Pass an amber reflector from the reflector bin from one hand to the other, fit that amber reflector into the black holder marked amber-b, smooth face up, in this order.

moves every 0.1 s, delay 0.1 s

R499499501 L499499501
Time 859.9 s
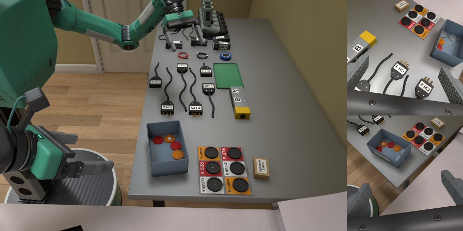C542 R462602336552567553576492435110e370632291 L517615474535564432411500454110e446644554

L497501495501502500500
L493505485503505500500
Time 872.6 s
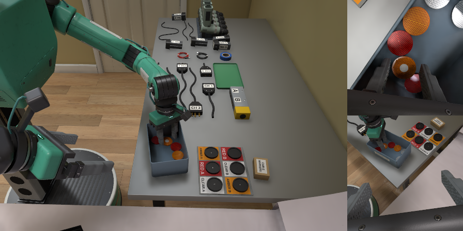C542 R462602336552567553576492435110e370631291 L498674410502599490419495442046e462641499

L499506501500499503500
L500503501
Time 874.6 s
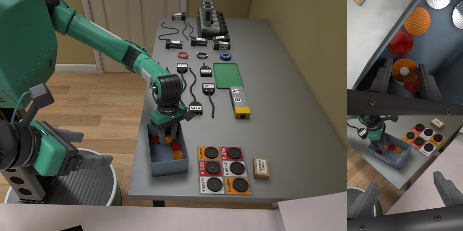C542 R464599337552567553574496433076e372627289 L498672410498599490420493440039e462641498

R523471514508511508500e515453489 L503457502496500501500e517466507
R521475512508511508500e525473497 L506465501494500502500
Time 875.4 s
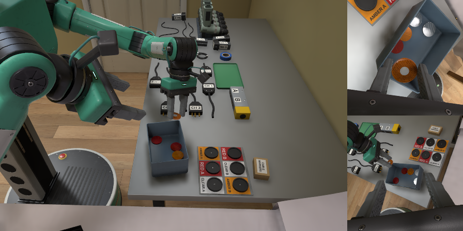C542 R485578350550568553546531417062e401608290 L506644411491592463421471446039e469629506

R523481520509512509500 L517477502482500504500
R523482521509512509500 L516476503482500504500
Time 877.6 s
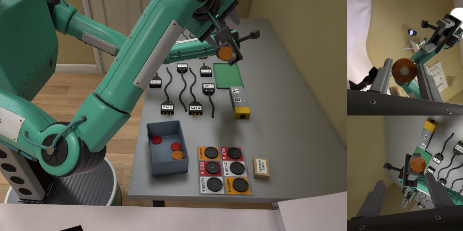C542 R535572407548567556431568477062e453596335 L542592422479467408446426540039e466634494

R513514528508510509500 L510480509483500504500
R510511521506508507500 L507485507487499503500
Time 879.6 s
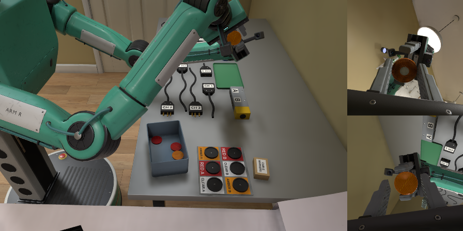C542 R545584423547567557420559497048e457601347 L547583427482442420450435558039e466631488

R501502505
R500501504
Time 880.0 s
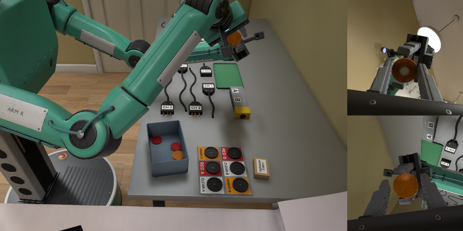C542 R546585425547567557420559497048e458601348 L547583426482442420450435558039e466631488

R499499501
hold
R499499501500500500496
hold
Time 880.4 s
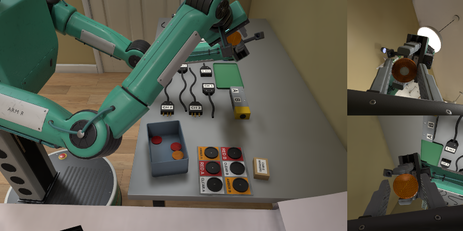C542 R546585425547567557420559497048e458601348 L547583426482442420450435558039e466631488

R499499500500500500496
R499499500500500500496
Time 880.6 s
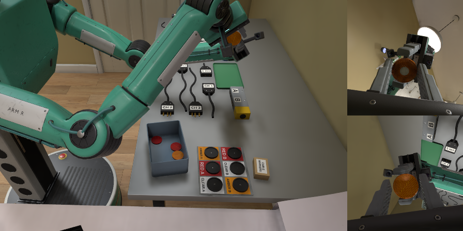C542 R546585425547567557420559497043e458601348 L547583426482442420450435558039e466631488

R498499500500500500496
R498498500500500500496
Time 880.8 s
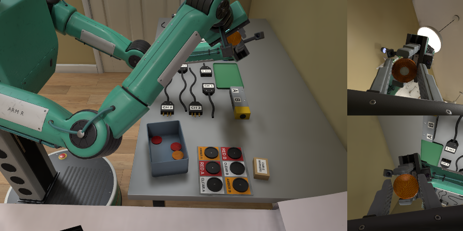C542 R546585425547567558420559497040e458601348 L547583426482442420450435558039e466631488

hold
R499499501500500500496
hold
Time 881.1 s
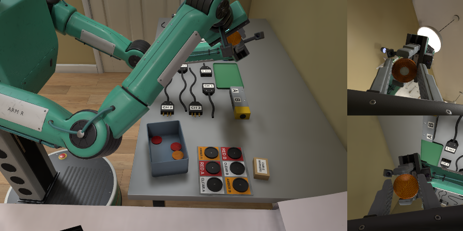C542 R546585425547567557419559497039e458601348 L547583426482442420450435558039e466631488

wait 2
L498498500500500500513
hold
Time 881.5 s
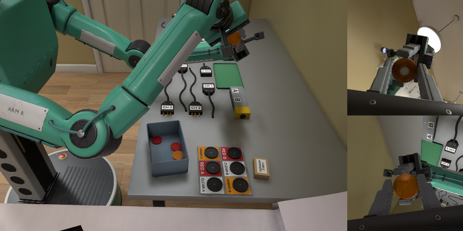C542 R546585425547567557419559497039e458601348 L547583427482442420450435558039e466631488

hold
R498499500 L498499501
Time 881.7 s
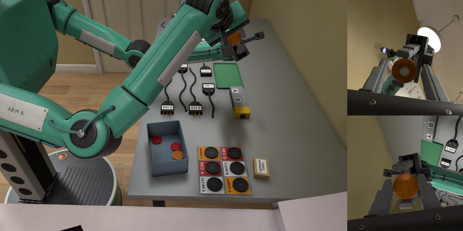C542 R546585425547567558419559497039e458601348 L547583426482442420450435558052e466631488

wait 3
R498497499 L500503506
R497496497 L501507512
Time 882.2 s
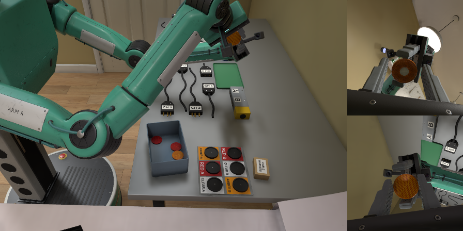C542 R546585425547567558419559497039e458601348 L547583426482442420450435558052e466631488

R496500493498500500500 L501512520
R496507489495500502500 L500516526
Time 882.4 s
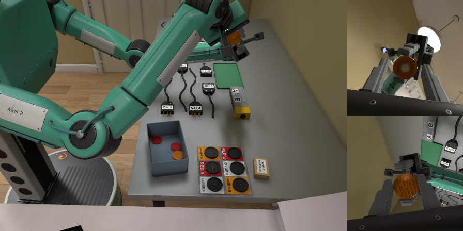C542 R546585424547567557419559497039e458601348 L548585429482442420450435558052e466631490

R499521482490500504500 L496518531
R501534476485500506500 L490517534
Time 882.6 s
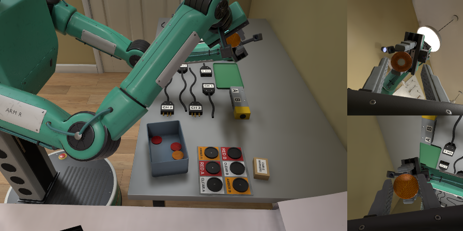C542 R545586422547569555419558496039e457601347 L548588434482442420450435558052e466633492

R502541472483500507500 L484517538e488526517
R503541471482500507500 L480516539
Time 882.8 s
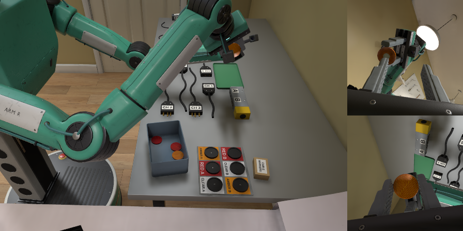C542 R546593417544576548417554490039e457600345 L546592441483443420450435558052e464638496

R503542471482500507500 L482513531
R502541471482500507500 L487509522
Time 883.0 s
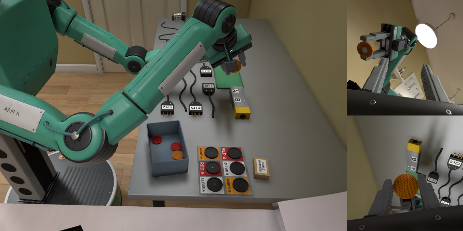C542 R547603411539584537414548483039e456600344 L542596449483443420450435557052e460645500

R502541470482500507500 L493504510
R503541470482500507500 L497500503
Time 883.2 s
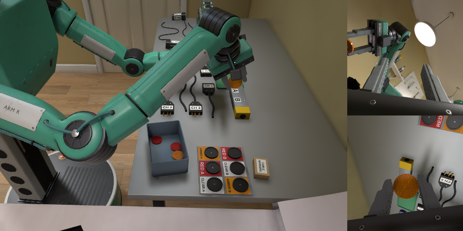C542 R547612405535590526412541477039e456600344 L540598454483443420450435557052e458648503

R503541470482500507500
R502540471482500506500
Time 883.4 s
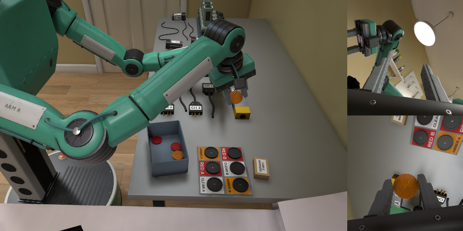C542 R548621398530594514410533472039e457600344 L539598455483443420450435558052e457649504

R502539471483500506500
R502539471483500507500
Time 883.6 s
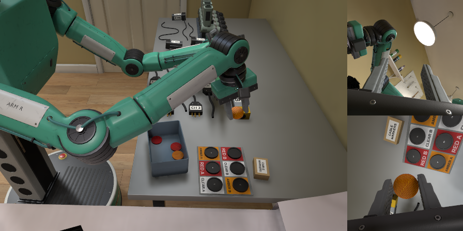C542 R549630392525597501408524468039e457601345 L539598455482442420450435558052e457649504

R502539472483500507500
R502539473484500506500
